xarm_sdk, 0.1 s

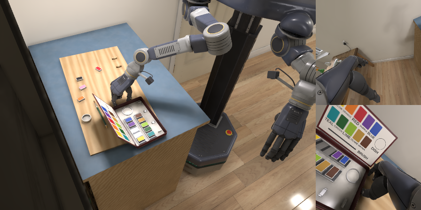R 525 -306 30, 0 0 -100, 89 -45 0, 28, tips 16 17 125, 15 77 125, 7 44 74, -10 40 66, -21 39 59. L 537 281 247, 0 0 -100, -100 0 0, 96, tips 15 12 123, 21 -106 124, 4 -106 125, -13 -107 122, -28 -104 102. Base. Camera 1093 145 877, -58 -28 -76, -51 86 8
right.set_servo_cartesian([525.0, -306.0, 30.0, -179.9, -0.1, 63.3])
right.set_gripper_position(251)
right.move_thumb(15.7, 16.9, 125.1)
right.move_index(15.4, 76.6, 125.5)
right.move_middle(6.6, 43.8, 73.8)
right.move_ring(-9.9, 40.0, 66.0)
right.move_little(-21.4, 39.0, 59.3)
left.set_servo_cartesian([537.4, 281.5, 246.5, 179.9, -0.1, -90.0])
left.set_gripper_position(850)
left.move_thumb(15.1, 12.0, 123.1)
left.move_index(21.1, -105.7, 124.2)
left.move_middle(4.0, -106.2, 125.3)
left.move_ring(-12.5, -106.9, 121.5)
left.move_little(-28.1, -104.4, 102.2)
base.move(0.0, 0.0, 0.0)

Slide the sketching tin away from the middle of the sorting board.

right.set_servo_cartesian([524.9, -306.0, 29.8, -179.9, -0.1, 63.4])
right.set_gripper_position(237)
right.move_thumb(15.7, 19.0, 124.0)
right.move_index(15.0, 75.9, 125.5)
right.move_middle(6.6, 43.4, 73.4)
right.move_ring(-9.9, 40.1, 65.5)
right.move_little(-20.7, 39.1, 58.9)
left.set_servo_cartesian([537.5, 281.3, 246.6, 179.9, -0.2, -90.0])
